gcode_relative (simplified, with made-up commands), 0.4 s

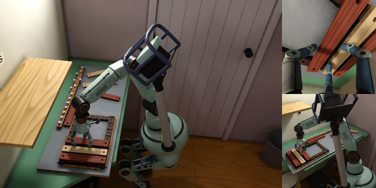R 394 285 67, 1 12 -99, 11 99 12, 71, tips 0 -44 147, 38 22 147, -38 22 147. Base. Camera 182 1256 1262, -7 -76 -65, -100 3 6

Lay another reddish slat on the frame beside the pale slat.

G91 G1 X0.8 Y13.6 Z3.7 A1.8 B-0.2 C0.0 S71.0
